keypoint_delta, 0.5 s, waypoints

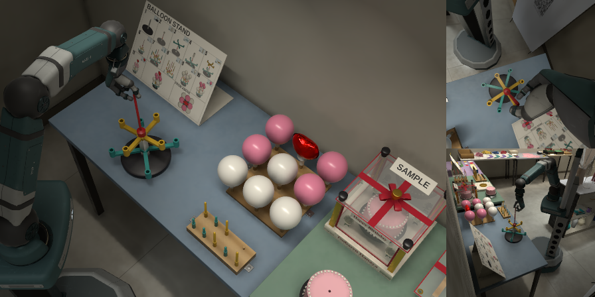R -269 1260 1091, 58 80 -16, -77 60 22, 9, tips 15 29 124, 15 64 125, 7 43 74. Base. Camera 1597, 1 82 58, 100 -1 0

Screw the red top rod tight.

R521500425452502664470496623t500500500i500499500m500500499 B500500500
